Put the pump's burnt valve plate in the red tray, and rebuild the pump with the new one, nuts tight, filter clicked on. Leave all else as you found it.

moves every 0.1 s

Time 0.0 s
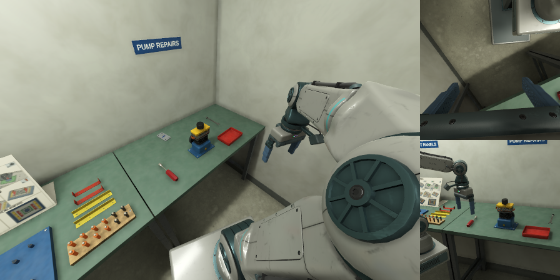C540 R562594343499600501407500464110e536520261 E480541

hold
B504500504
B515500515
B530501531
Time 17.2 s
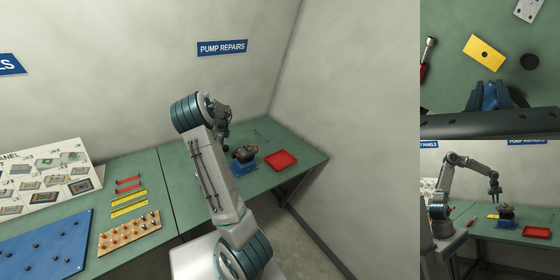C540 R515639406500600500549500587022e489543332 E480541

R547467498500547500500
R553474497500540500500
R556482497500530500500
R559489497500516499500
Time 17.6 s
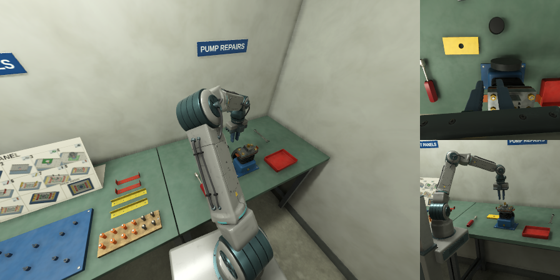C540 R535628406499600500588500548022e494542333 E480541

R557494497
R550499497e523506516
R539504498e518507514
R524512499e511507512
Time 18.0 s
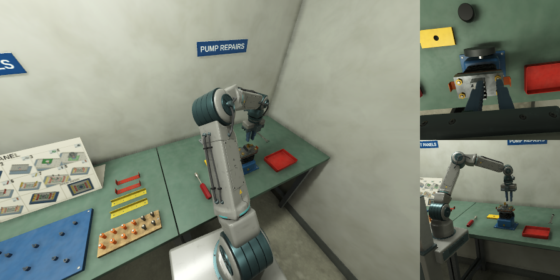C540 R555627405500600500590500543022e503544339 E480541

R511515500e506506509
R503510499500500500500
hold
hold
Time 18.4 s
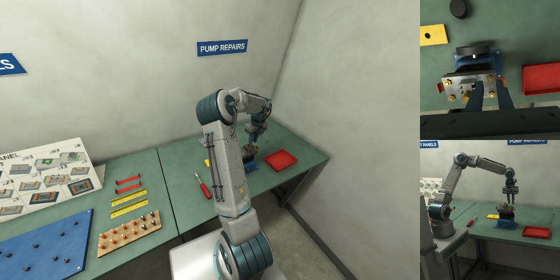C540 R558631405500600500590500543022e505546341 E480541

R500500500
hold
R500506501
R500513501
R500516501
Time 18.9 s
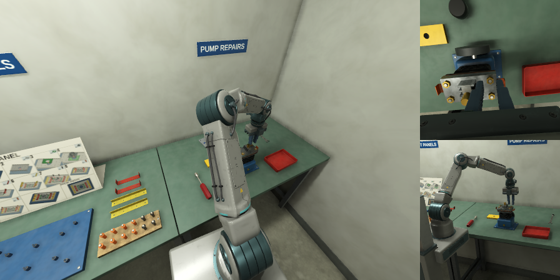C540 R558633405500600500590500543022e505547342 E480541

R500514501
R501508500
R500504500
hold
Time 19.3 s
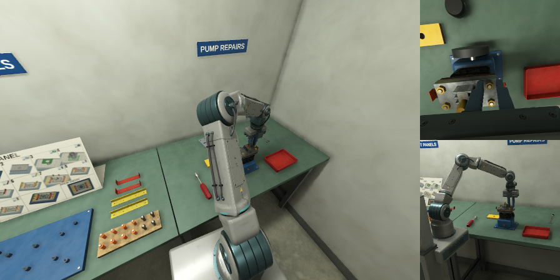C540 R559637405500600500590500543022e505548344 E480541

hold
hold
R500501500
R500502500
hold
R500503500
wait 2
R500500500
R500498500500500500478
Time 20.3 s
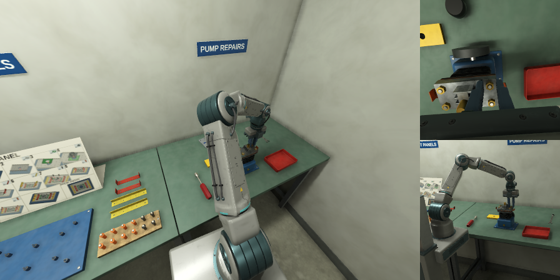C540 R559637405500600500590500543021e505548344 E480541

hold
R500498500
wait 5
R500496500
hold
hold
R500496500500476500500
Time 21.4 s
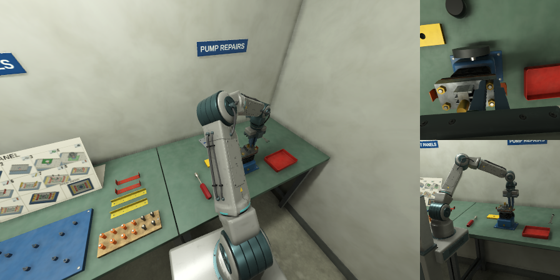C540 R558637405500600500589500545012e505548343 E480541

R500496500500451500500
R500496500499438501500
R500496500499437501500
R500496500500437501500
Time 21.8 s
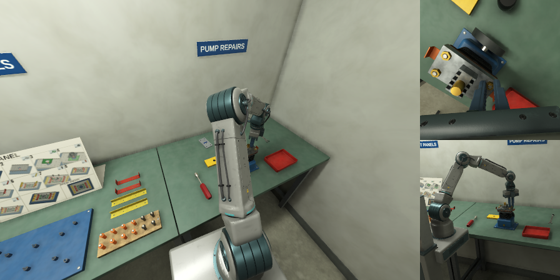C540 R558637405500600499526500597012e511543340 E480541

R500496500500437501500e516490491
R500496500500437501500e515492492
R500497500500437501500
R500497500500437501500
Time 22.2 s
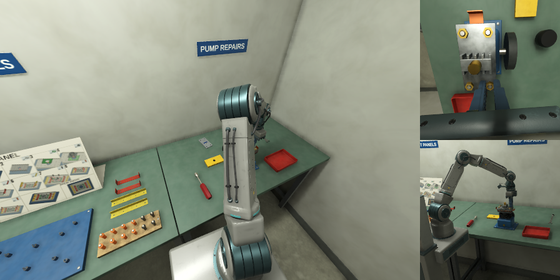C540 R559637405500600500442500582012e518540337 E480541

R499497500500437501500
R499497500500437501500
R499497500500437501500
R499497500500437500500
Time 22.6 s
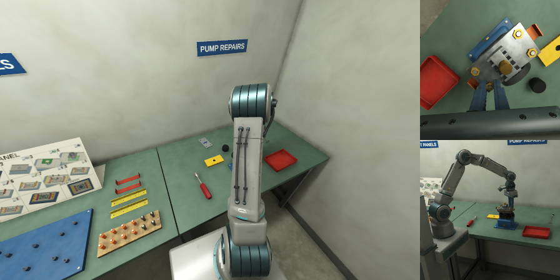C540 R559637405500600500400500508012e525538335 E480541

R499497500500437500500
R499497500499437501500
R499497500499437501500
R498497500500437501500
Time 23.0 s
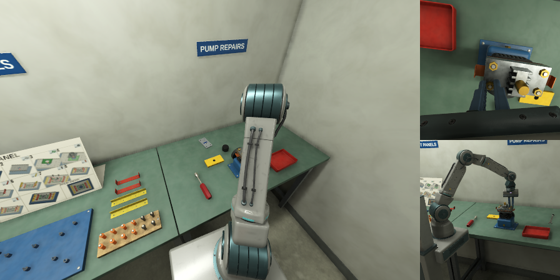C540 R559637405500600500430500428012e532537332 E480541

R498497500500437501500
R498497500500437501500e511498495
R498497500500441501500
R498497500500456501500
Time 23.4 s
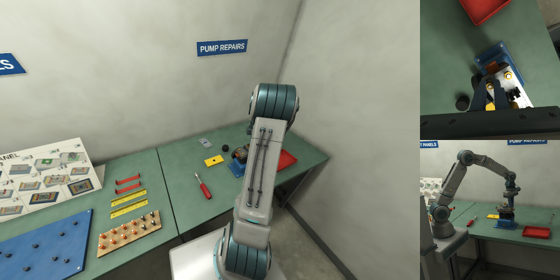C540 R559637405501600500507500400012e537536331 E480541

R498497500500474501500
R498497500500489501500
R498497500500497501510
R498497500500500501509
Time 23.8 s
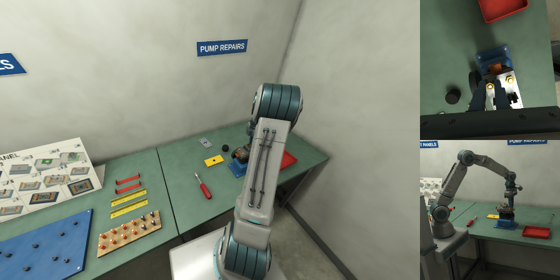C540 R558636405500600500522500402022e538536330 E480541

hold
hold
R500502499500505500500
R500501499500525500500
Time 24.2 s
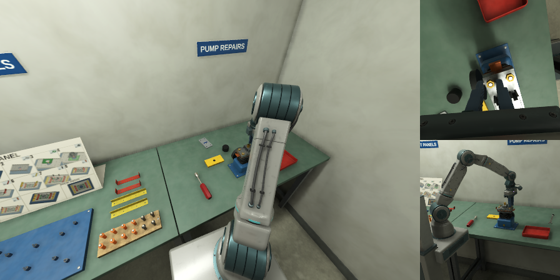C540 R558636405500600500517500401021e538536330 E480541

R500500499500547500500
R500500500500560500500
R500500500500563499500
R500500500500563499500
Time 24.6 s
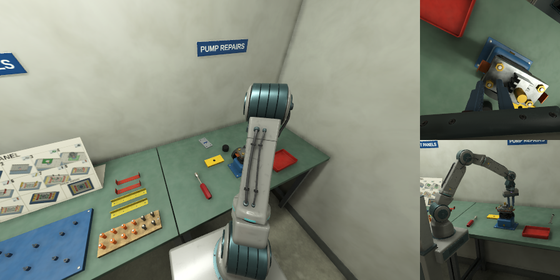C540 R558636405500600500440500420021e534536332 E480541

R500500500500563500500
R500500500500563500500
R500499500500563500500
R500499500500562499500
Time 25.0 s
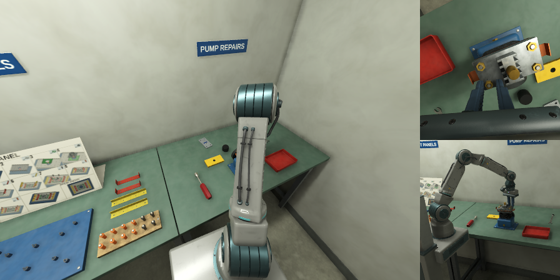C540 R558636405500600500400500495021e528537334 E480541

R501500500500563499500
R501500500500563500500
R500500500501563500500e481506507
R500500500500563499500
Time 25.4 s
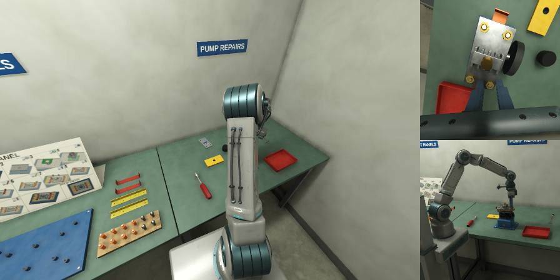C540 R558636405500600500432500574021e521539336 E480541

R500500500500563499500
R501500501500563499500
R501500499501562500500
R500500500501562500500
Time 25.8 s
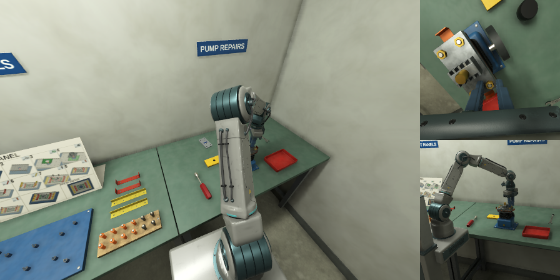C540 R559636405500600500513500599021e514542339 E480541

R500500500500563499500
R500500500500563499500
R500500500500563499500
R500499500501563500500
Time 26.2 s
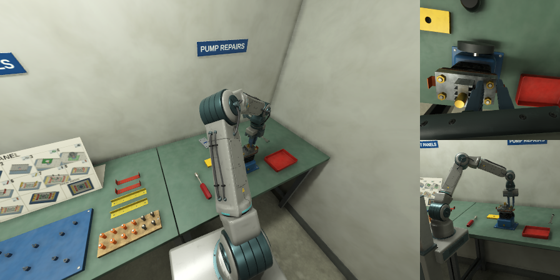C540 R559636405500600500585500553021e507546342 E480541

R500500500501563499500
R500500500501562499500e481517511
R500500500500556500500
R500500501500536500500
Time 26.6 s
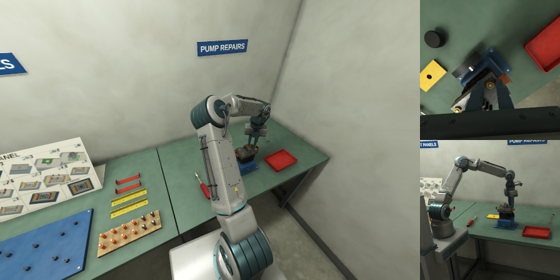C540 R559636405500600500597500475021e500552346 E480541

R501500500500515500500
hold
hold
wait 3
R500501500
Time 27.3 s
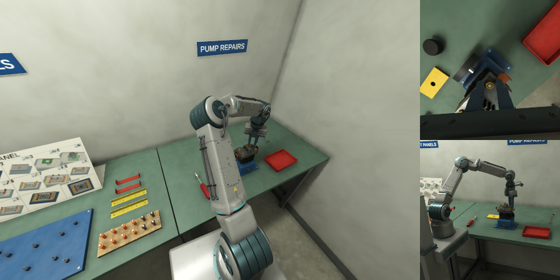C540 R559636405500600500595500470021e499553347 E480541

R500502500
hold
hold
hold
R500500500500500500479
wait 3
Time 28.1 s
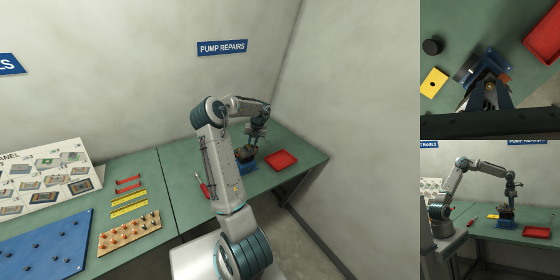C540 R559636405500600500595500470021e499553347 E480541

hold
hold
hold
hold
R500499500500487500500
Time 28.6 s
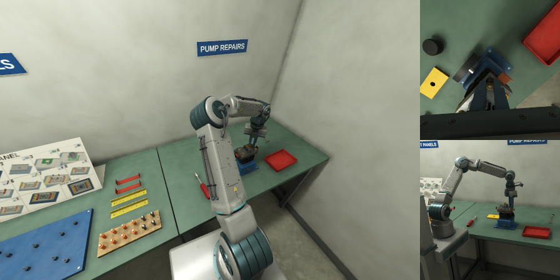C540 R559636405500600500595500470012e499553347 E480541

R500500500500464500500
R500500499500445500500
R500500499500438501500
R500500499499437501500
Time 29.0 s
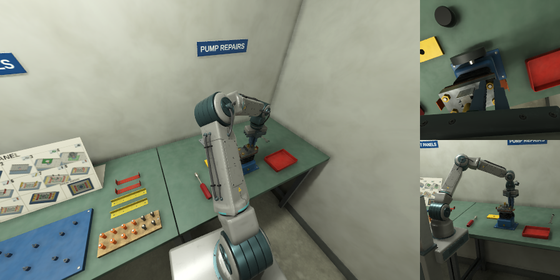C540 R559636405500600500594500533012e504548344 E480541

R500500499499437501500e516488492
R500500499499437501500
R500500500499438501500
R500500500499438501500
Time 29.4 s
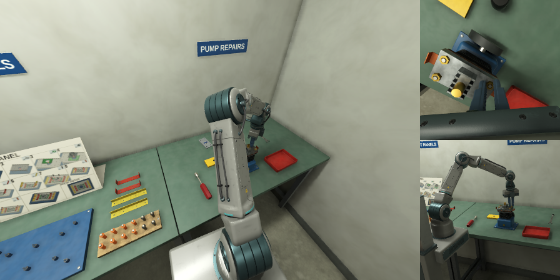C540 R559636405500600500535500594012e511543340 E480541

R500500500499437501500
R500500500500437501500
R500500500500437501500
R500500500500437501500
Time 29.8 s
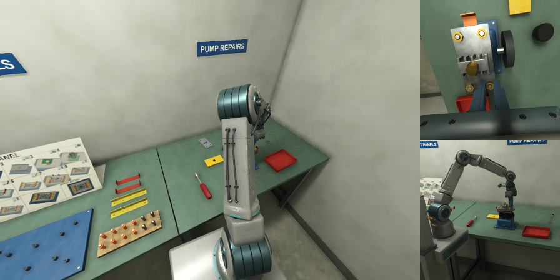C540 R559636405500600500451500587012e519540337 E480541

R500500500499437500500
R500500500499437500500
R499500500499437501500
R499500500500437501500e513497496
